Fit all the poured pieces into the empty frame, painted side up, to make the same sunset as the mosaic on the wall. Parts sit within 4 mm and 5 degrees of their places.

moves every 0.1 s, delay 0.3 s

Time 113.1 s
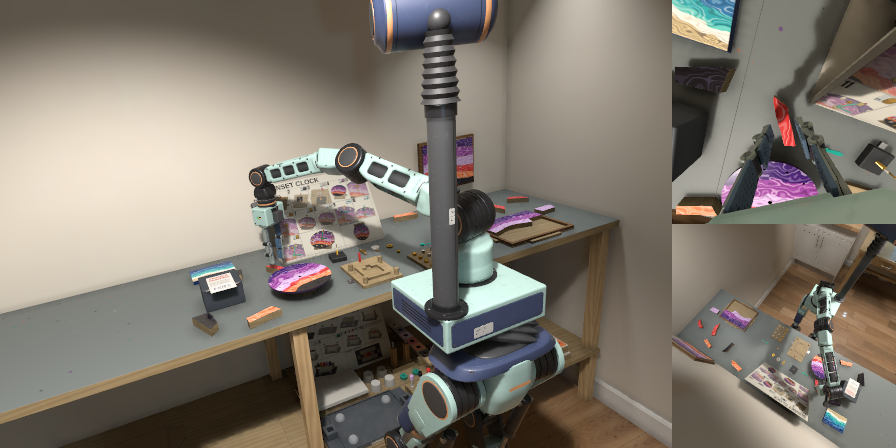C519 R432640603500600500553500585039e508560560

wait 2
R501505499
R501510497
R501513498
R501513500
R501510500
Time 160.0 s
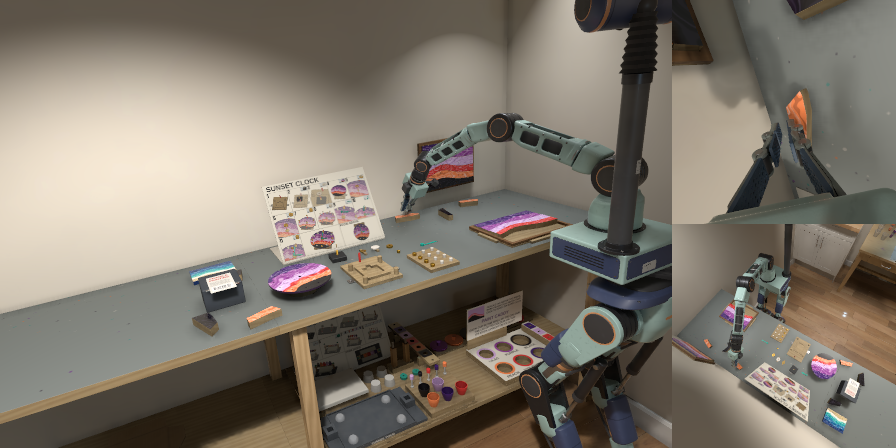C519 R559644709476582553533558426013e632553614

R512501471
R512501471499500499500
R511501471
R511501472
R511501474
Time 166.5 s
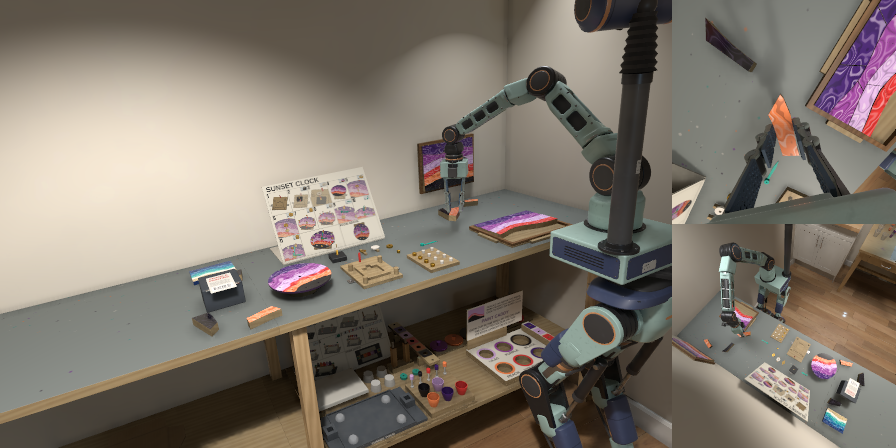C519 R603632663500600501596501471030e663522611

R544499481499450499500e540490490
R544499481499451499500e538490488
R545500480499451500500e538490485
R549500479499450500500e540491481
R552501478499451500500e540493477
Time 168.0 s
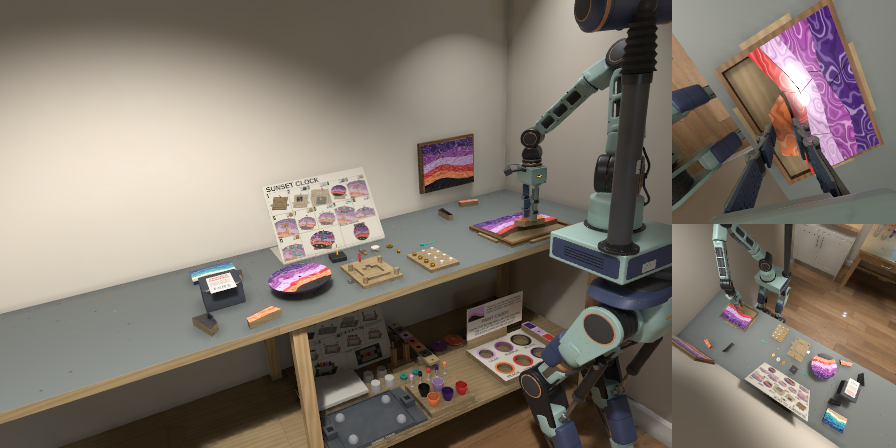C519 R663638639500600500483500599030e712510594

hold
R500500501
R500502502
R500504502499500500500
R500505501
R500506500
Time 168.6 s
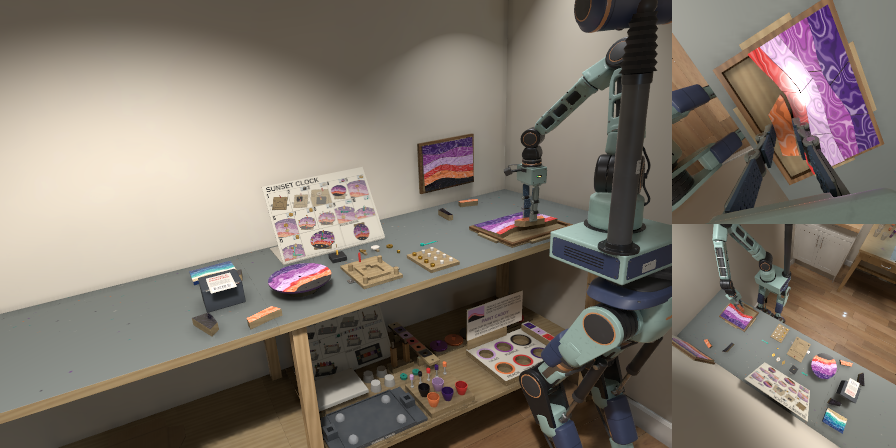C519 R663638639500600500483500599030e712510594

R500506500
R500506500
R500505500
R500505499
R500505499
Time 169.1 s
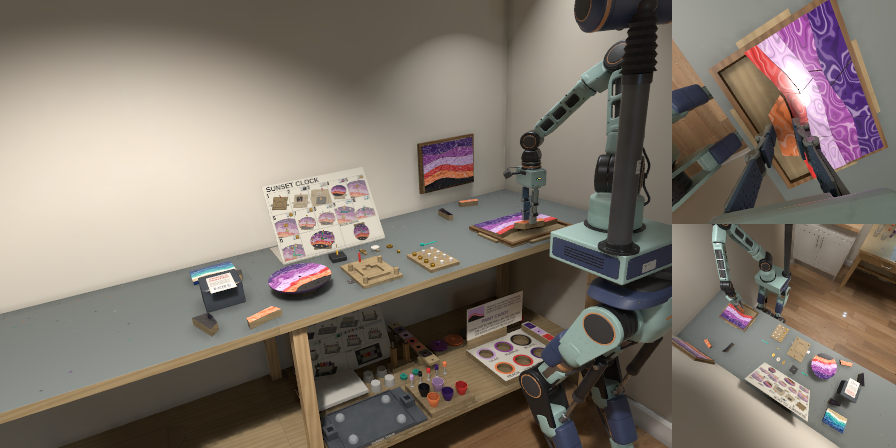C519 R663641640500600499483501599030e712512596

R500504500
R500502502
R500501502
R500501501
R499501500
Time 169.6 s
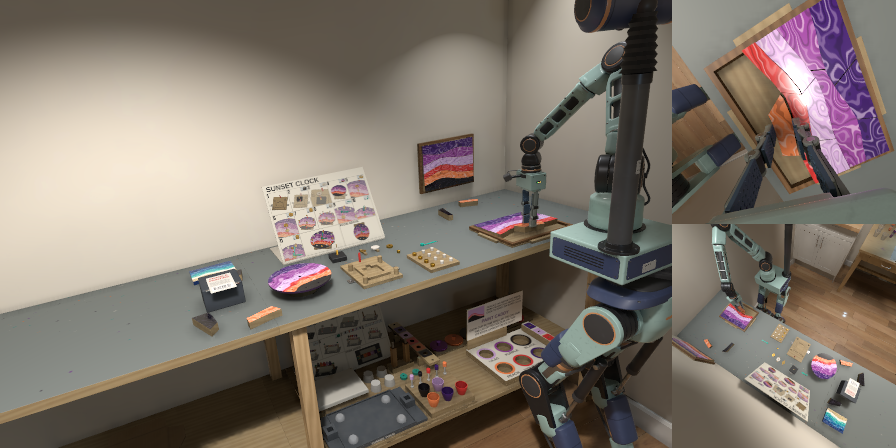C519 R663644639500600499483501599030e711513598

hold
hold
hold
R500500500500499500510
R500500500500499500509
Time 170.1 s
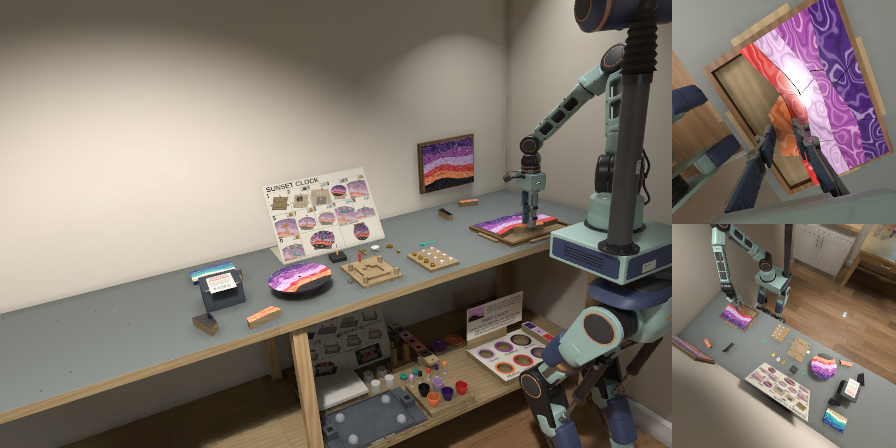C519 R663645640500600499483501599030e711514599

hold
hold
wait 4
R500494500
R500488502
R497482516502501500500
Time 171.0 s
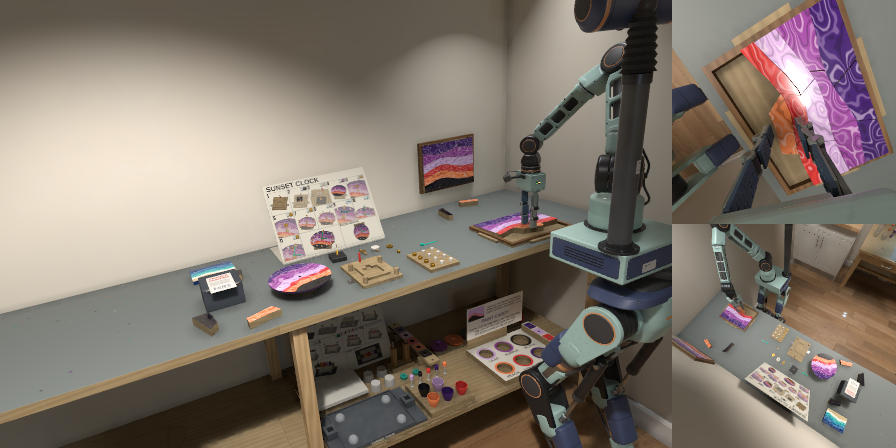C519 R663645640500600499482501598039e711514599

R492481533503501500475
R487487548505501500500
R485495557506502500500e493517526
R484499560508502500500e491520528
R484500560509502500500
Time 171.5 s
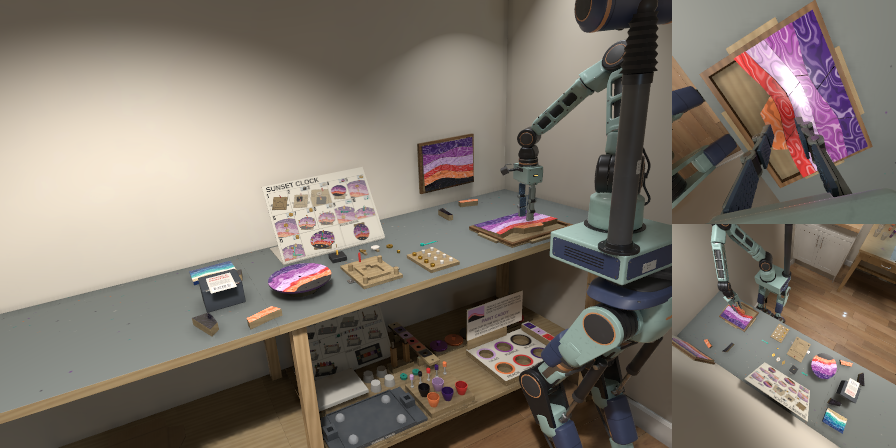C519 R661638647500600502483498599039e711513598

R484500560509502501500
R484500561510502501500
R485500561510502501500
R484499561511502501500e483523523
R485500561510502501500e483525522
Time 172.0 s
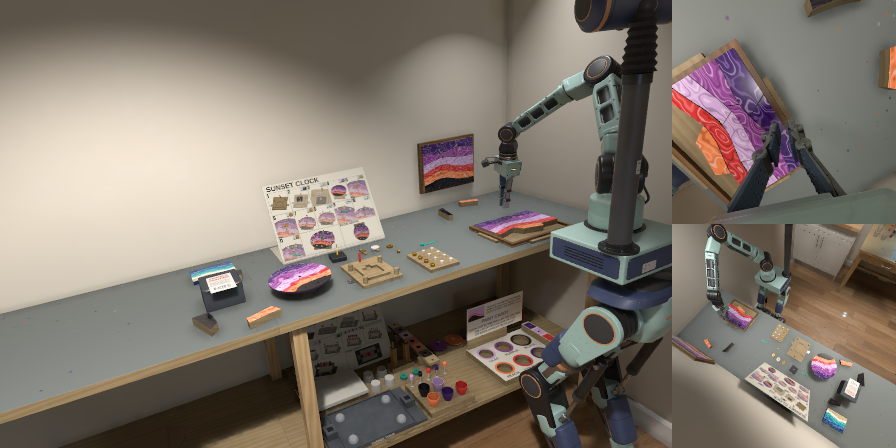C519 R652636678499599514487486598014e704523612

R485500561510502501500e480527522
R484500562510502501500e477531521
R483500561510502501500e474535521
R484502561509502501500
R486506556507501501500
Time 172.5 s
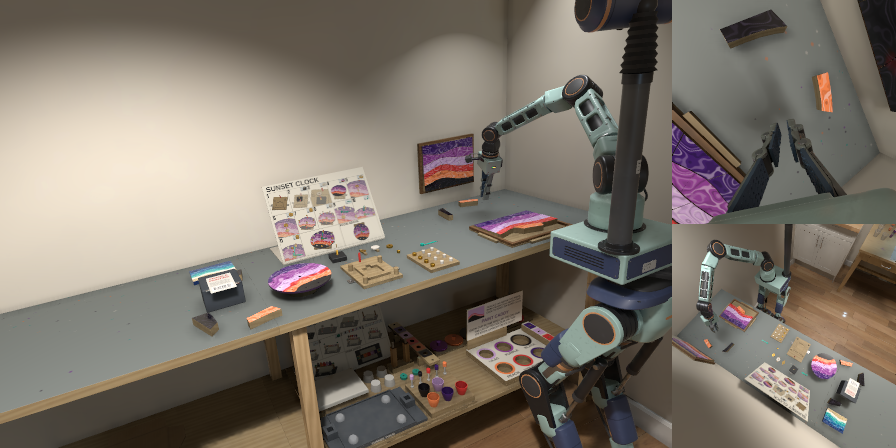C519 R642636710498595530491470595014e694537625

R491512540505501500500
R495515522
R497510510503500500500
R499505505
R500502501
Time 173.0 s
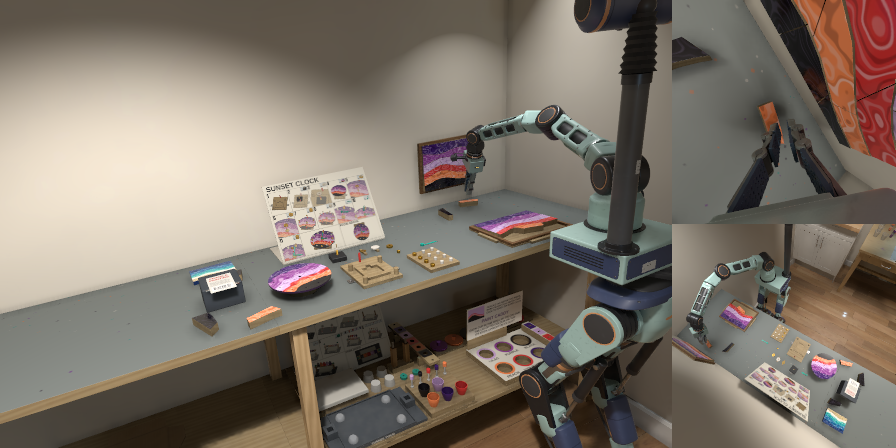C519 R634639739498592540494460591014e678559634

hold
hold
hold
hold
R500501500
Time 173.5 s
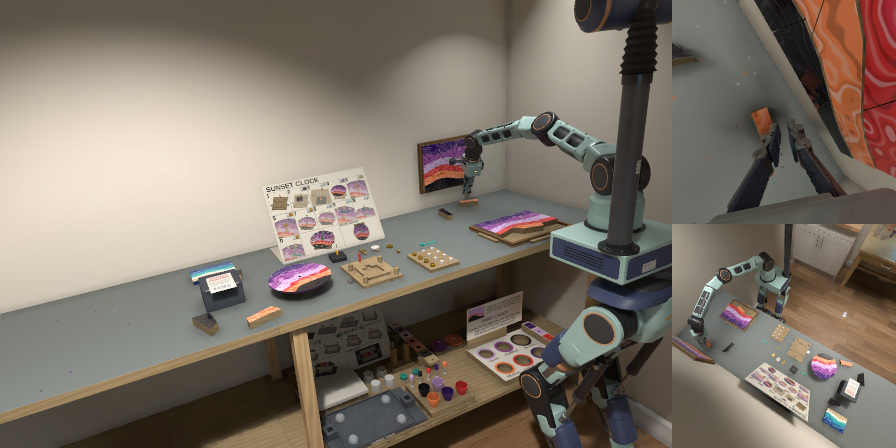C519 R633642741498590543494457590014e676563635

R500503500
R501506500499500500500
R501506500
R500506500
R500505500
R500506499
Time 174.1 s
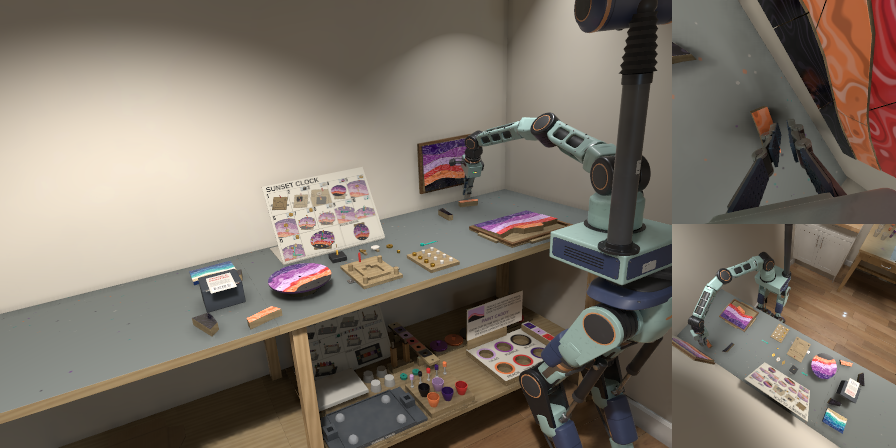C519 R633643741498591542494458591014e676564635

R500506500
R500500500
hold
hold
hold
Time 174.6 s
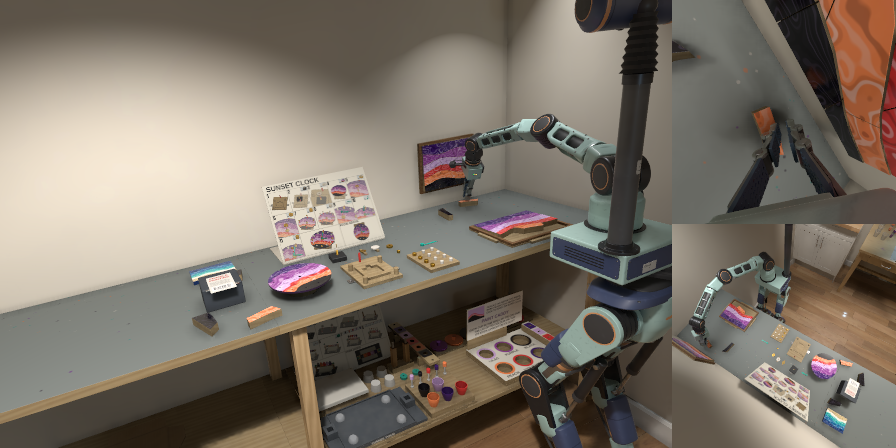C519 R633645741497591542494458590014e676565635

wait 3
R500501500
R501501497
R503501493
R505500488
R507501482
R509501477
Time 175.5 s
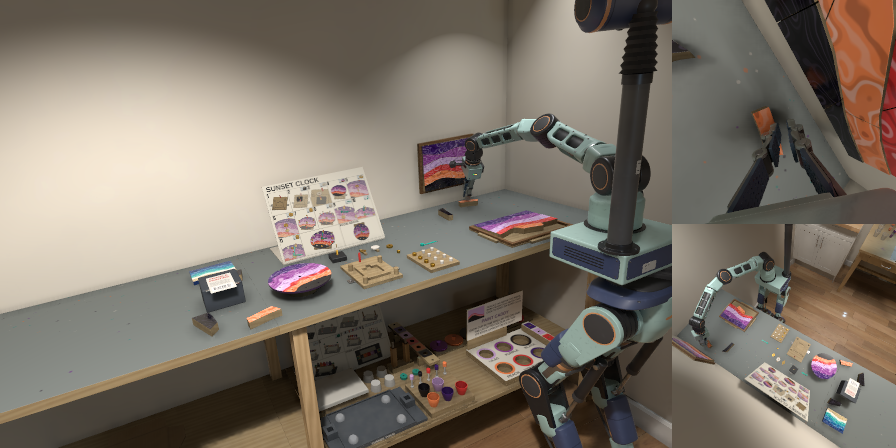C519 R634645741498591542494458591014e676564635

R511501474
R511501473
R511502473
R510502476
R508502480
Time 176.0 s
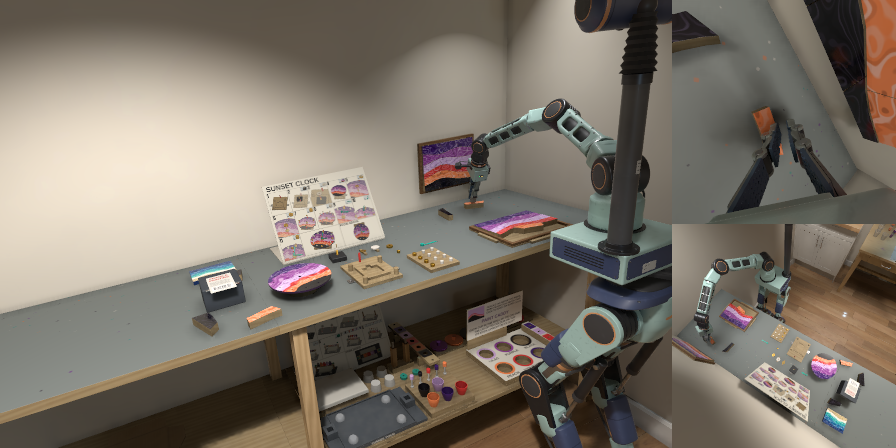C519 R638645731498590543494457590014e685551632

R506501486e509492495
R503501491e507496497
R502501496
hold
hold
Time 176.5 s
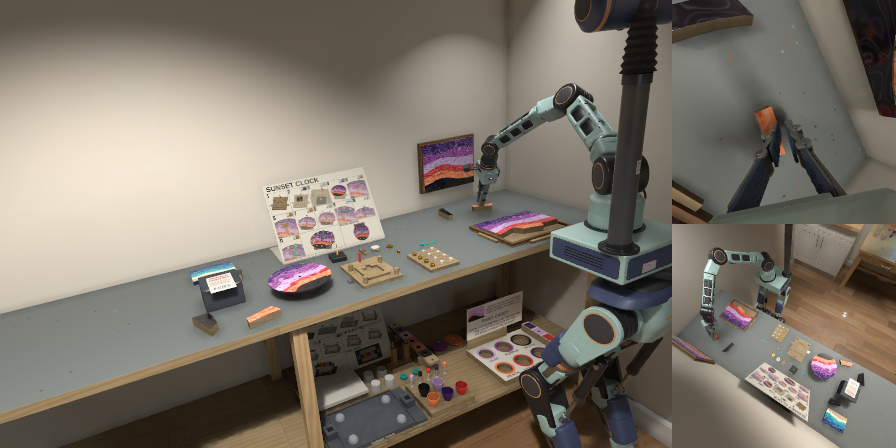C519 R643646719498590543494457590013e691541627

hold
hold
R499495500
R500489500499499500500
R500483501495500500500
R501483501490500500529
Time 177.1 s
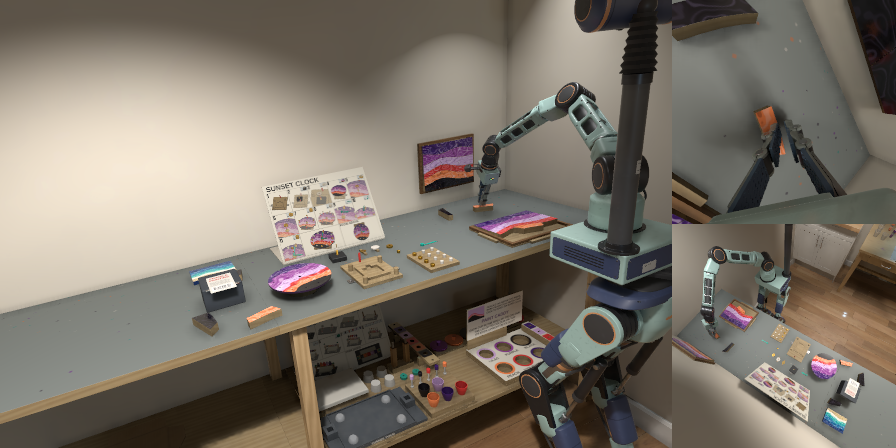C519 R644646718498591542494458591013e692540627

R500486500484500499500
R500488499480500499500
R499492497479500500500
R500497495480500500500
R500504493486500499500
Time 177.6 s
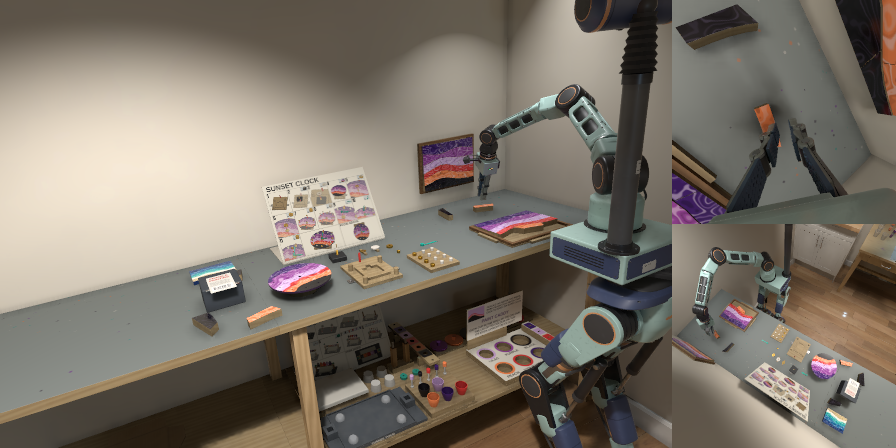C519 R644638718499596529494471596025e692544628

R499511494493500499500
R500512497
R501507499
R500503500
R500501500
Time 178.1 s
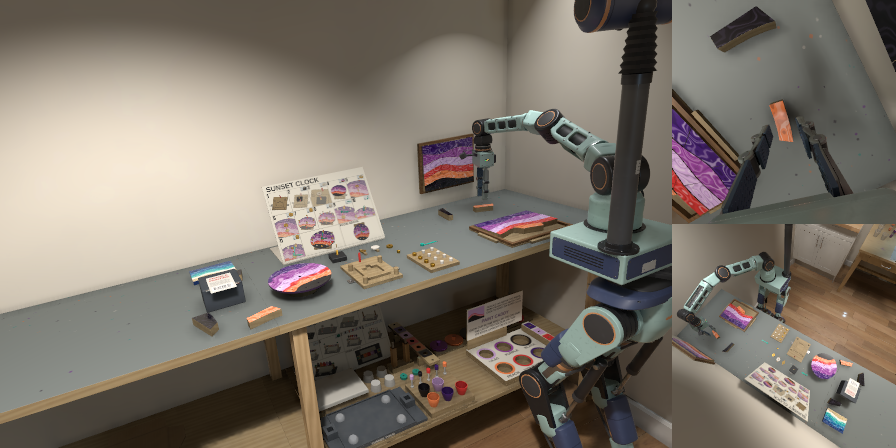C519 R643638715499600499493501600043e679562635

hold
hold
hold
hold
R500506498500501500500
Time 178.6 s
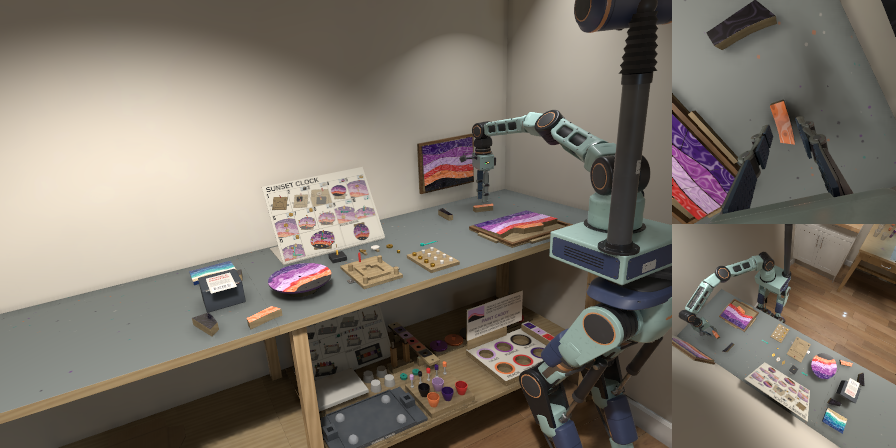C519 R644640715500600500493500600043e679562635

R501512497
R501515498
R500514499
R500510499
R500506500
hold
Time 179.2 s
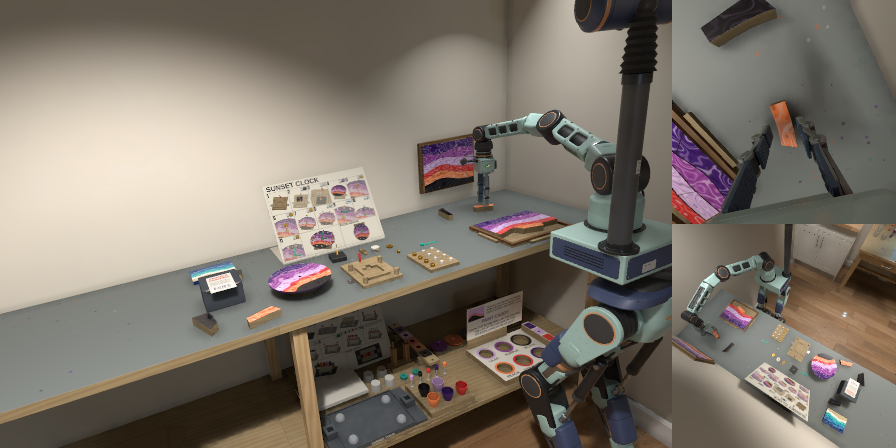C519 R644644714500600500494500600043e681562635

hold
hold
R500500500501500500460
R500500500501500500460
R500500500500500500460
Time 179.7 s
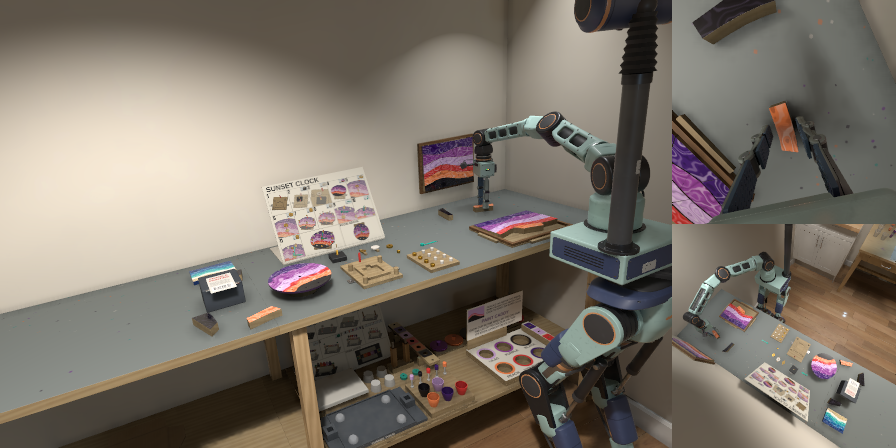C519 R644647714500600500494500600043e681563635

R500500500
hold
hold
hold
hold
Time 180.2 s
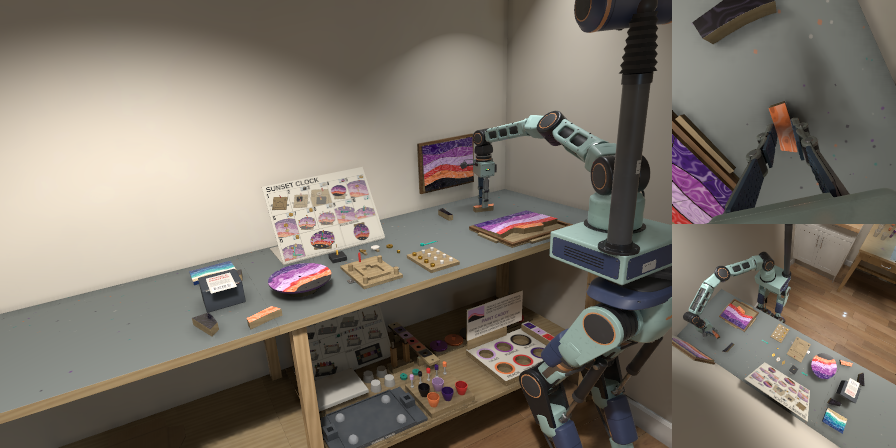C519 R644647714500600500494500600027e681563635

R500494500
R500487499500502500500
R502476496500509500500
R506468491500518500500
R514470477500530500500e526460486
R522479462499541500500e536451478
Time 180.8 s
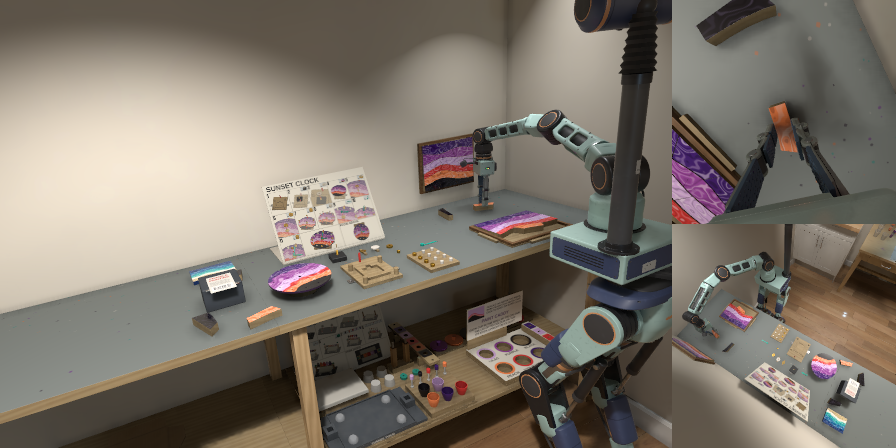C519 R644644714500600500495500600026e681561635

R525490457499545500500e532453474
R524496457498547500500e524458473
R522500459498547500500
R522500462499547500500
R521500463499547500500
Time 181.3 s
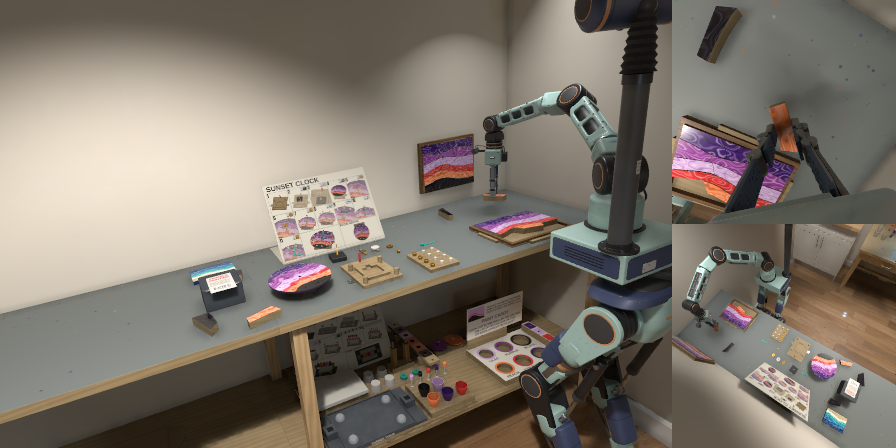C519 R652632700500600501552499585026e695539626

R520500463499547500500
R521500463499547500500e500473473
R521500464499546500500e499476473
R522500463499546500500e496477472
R522499461499547500500e494477470
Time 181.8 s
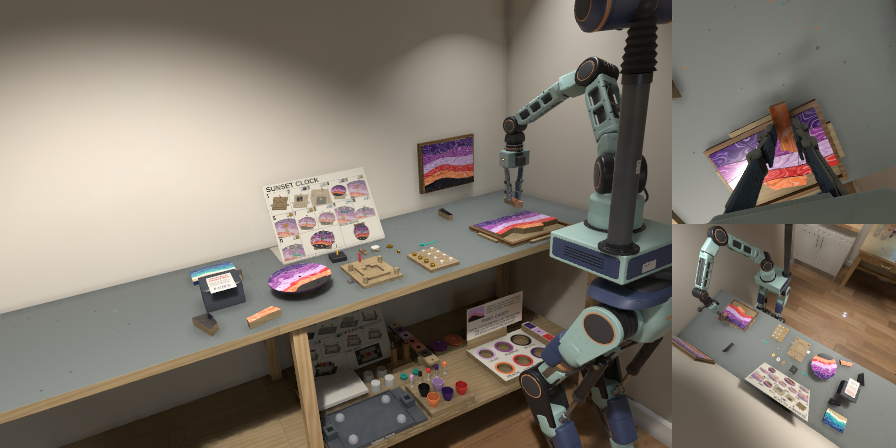C519 R665632680500600501599500513026e699520610

R523499458499547499500e493478469
R524501456499545499500
R524504458499540500500
R521508464499531500500
R513513476499518500500
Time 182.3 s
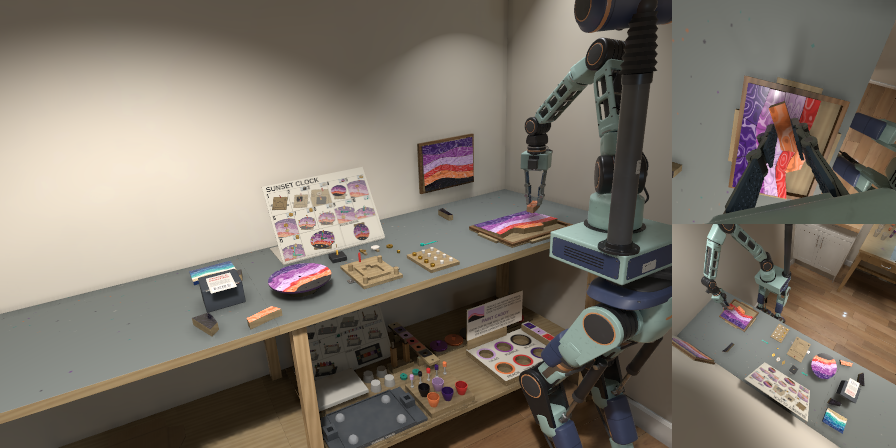C519 R677632659500600500574500432026e697507594

R506515488499507499500
R502511495
R500505499
hold
R501500500
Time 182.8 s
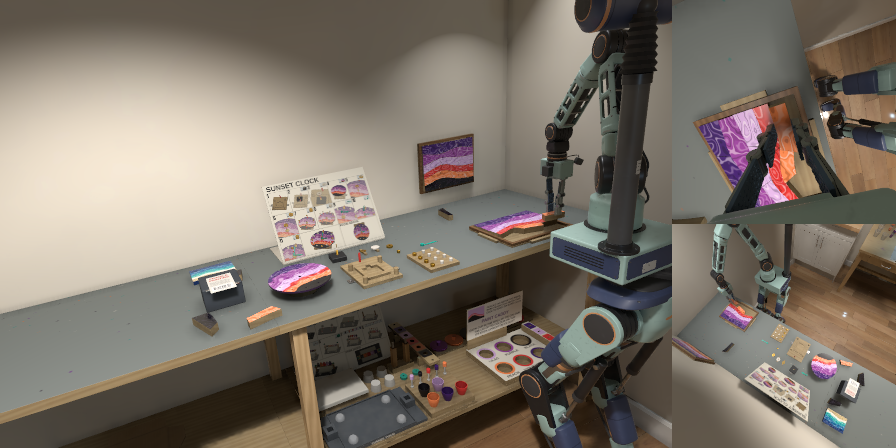C519 R687637644500600500534500406026e696502586

hold
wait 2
R500500501
R500501502501500500500
R499503503
R499504502
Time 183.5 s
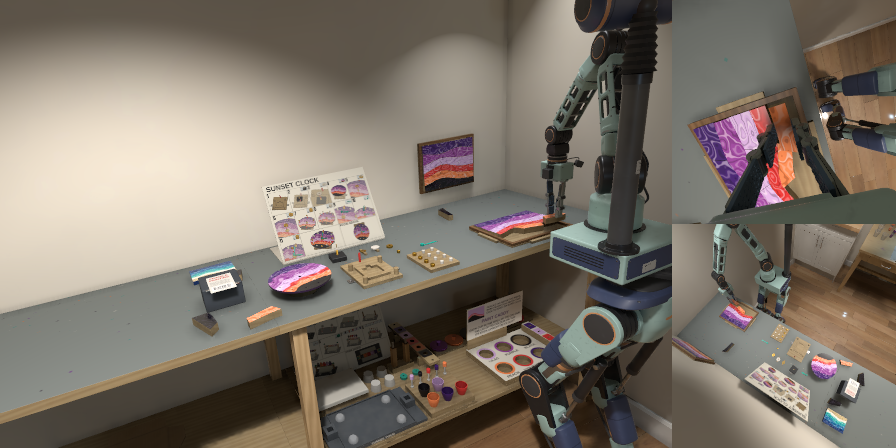C519 R687639643500600500534500406026e696502586

R500505501
R500506500
R500506499
R500505499
R500505500
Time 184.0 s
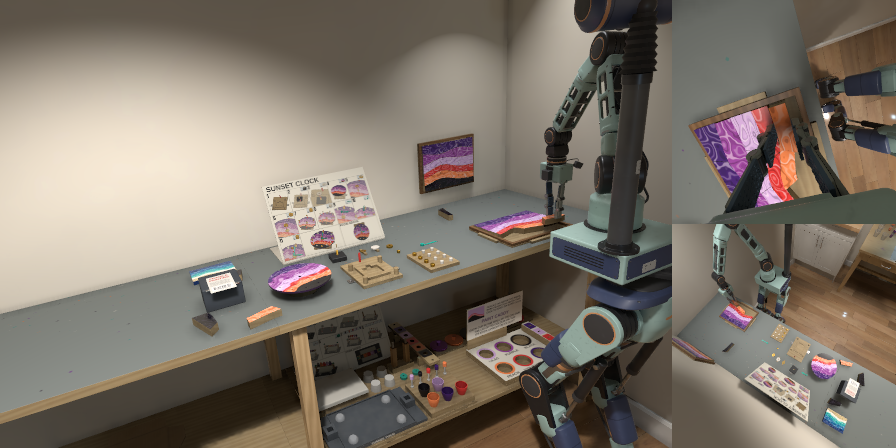C519 R687640644500600500534500406026e696503588

R500506500
R500505501
R500503503
R500501504
R500501503
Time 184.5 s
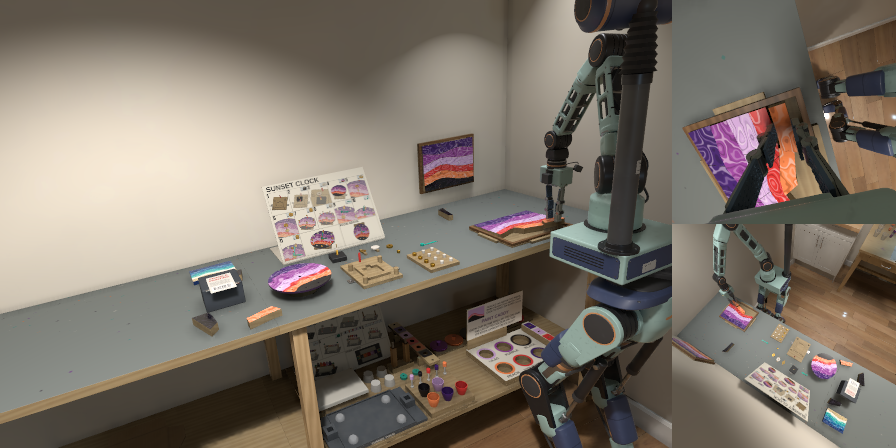C519 R687644644500600501534500406026e696504590

hold
hold
hold
R500500500500499500510
R500500500500499500508
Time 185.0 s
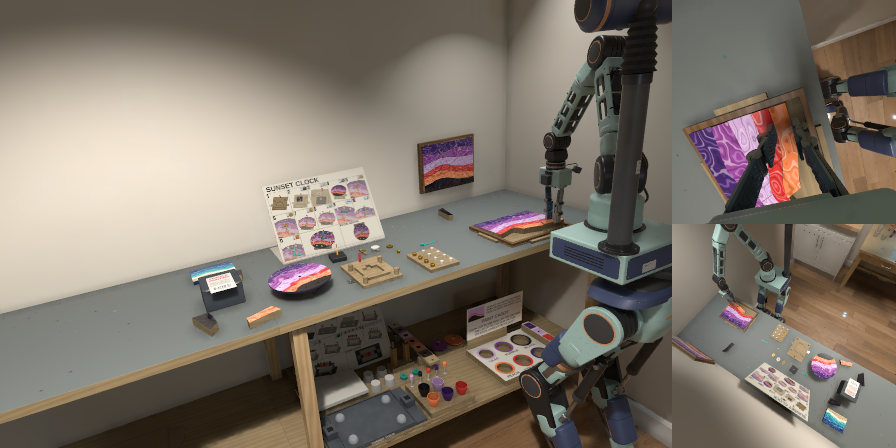C519 R687645645500600500534500406026e696505592

R500500500500500500500
hold
hold
hold
hold
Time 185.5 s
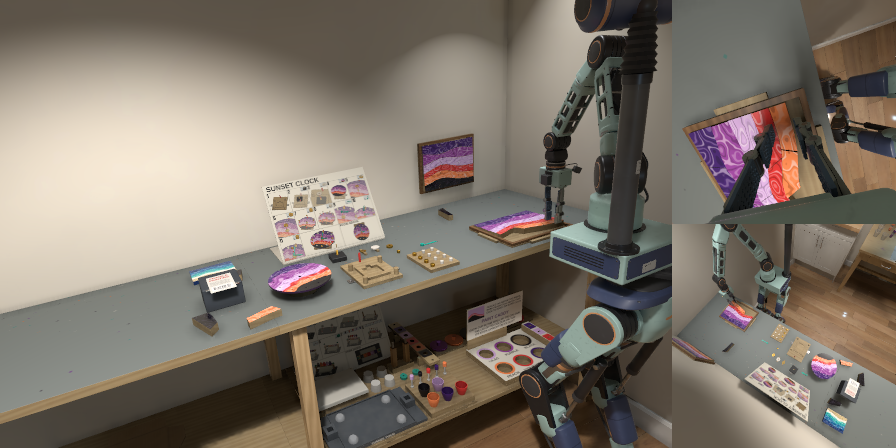C519 R687645645500600501535500406034e696505592

hold
R500494500
R498488501500499500500
R487482510500495500500
R474481520501490500504
R461487529501484500500
R454495534501479500500e493513523
R451500537501475499500e492517529
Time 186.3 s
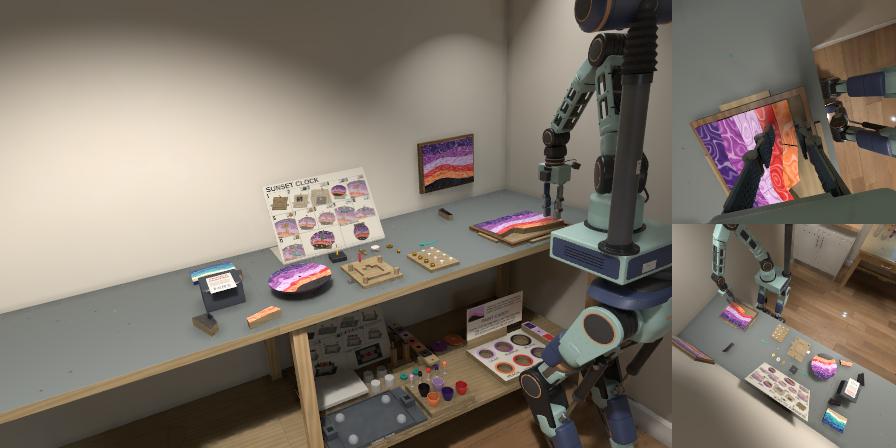C519 R685640647500600501537500407034e695504589

R451500536502473499500e490518529
R451500536503471500500
R452500536503471500500
R451500537502470499500
R450500537502470498500
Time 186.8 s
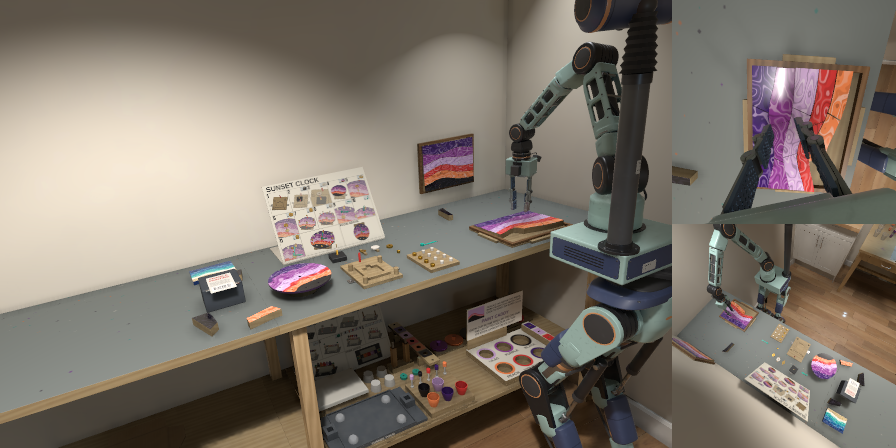C519 R660636664501600503571501430038e690511601

R450500537503470498500
R452500536503471499500
R451500536502473499500
R452501537502475498500e470542523
R452501536502478498500e464547520
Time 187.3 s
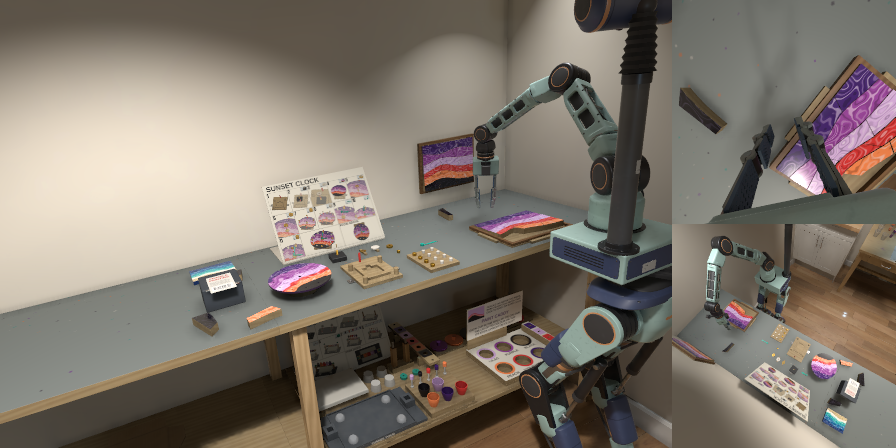C519 R633636683501600506598500479038e679525616

R455502534502482499500e459550515
R467507525502489500500
R479510517502495500500
R491507509
R496503504
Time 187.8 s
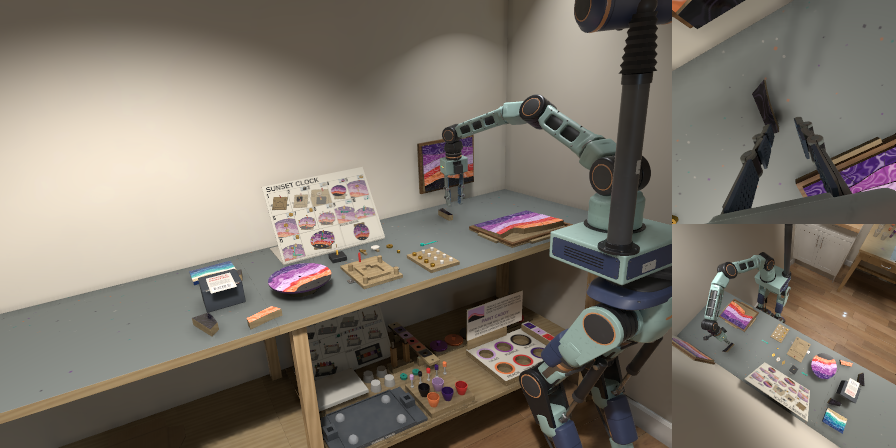C519 R607637700501600508597497522038e660549628

R499501502
hold
hold
hold
hold
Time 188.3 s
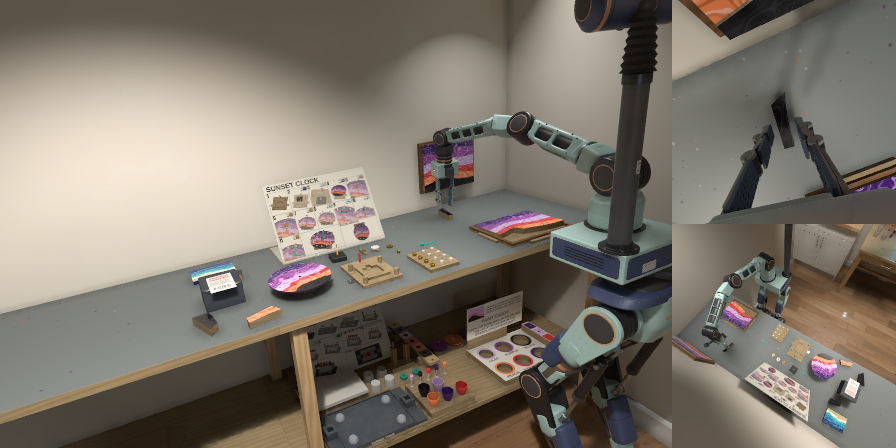C519 R601640705501600510596496527038e653559628

hold
R499505500500499500500
R499511499
R500514499
R500513500
R500509500
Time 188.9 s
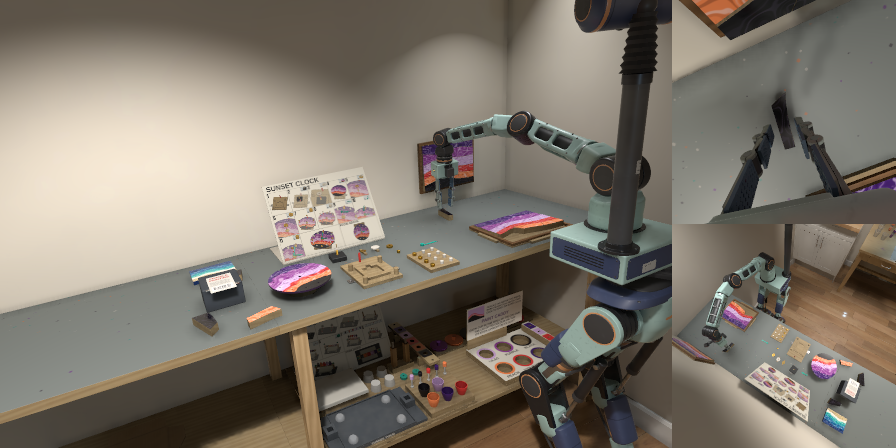C519 R600641705501599510596496527038e653559628

R500505500
R500502500
hold
R500500500501500500461
R500500500
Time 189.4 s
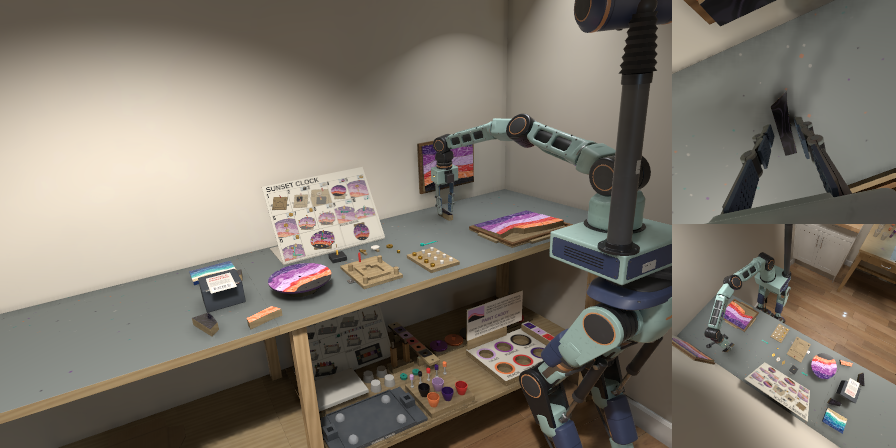C519 R600646705501599510596496528038e653561629

R500500500500500500500
hold
hold
R500501500
hold
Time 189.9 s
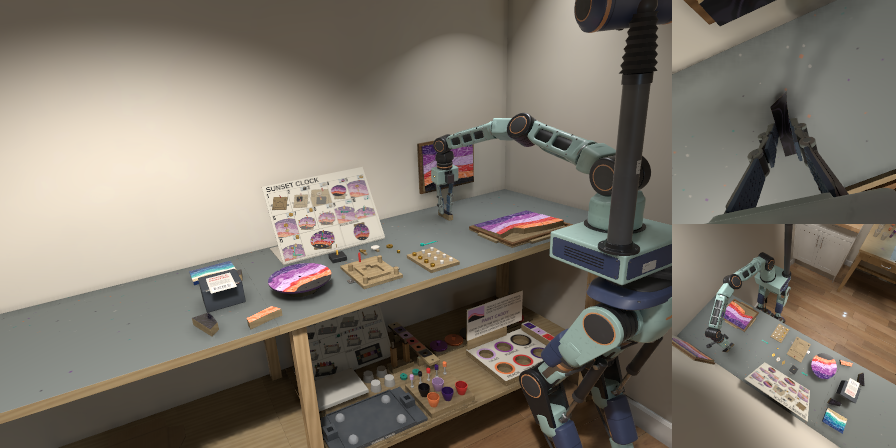C519 R600646705501599511596496527022e653560629

hold
R500495500
R501487499500499500500
R505472496500495500500
R512463490499490500500
R526469480499485499500
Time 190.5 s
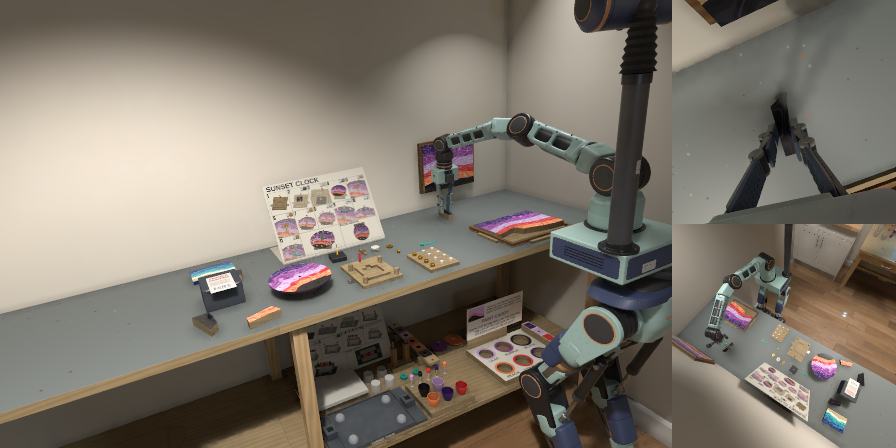C519 R600645705501599511596496528021e653560629

R537483470499481499500e548452489
R543493464498478500500e553457486
R545497462498475500500e551463483
R547499461498473499500e549468480
R547500461498471499500e547473478
